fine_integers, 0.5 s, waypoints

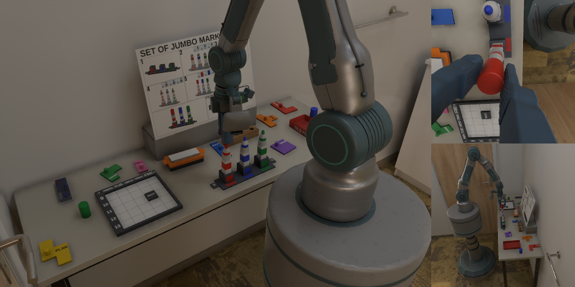R 404 -37 174, 0 1 -100, -85 53 0, 27. Base. Camera -233 610 784, 60 -56 -57, -70 -72 -2
40444,-3651,17374,-15235,27442,101,2699,0,0,0

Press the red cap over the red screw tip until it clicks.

40331,-3672,16214,-15277,27515,45,1566,0,-11,0
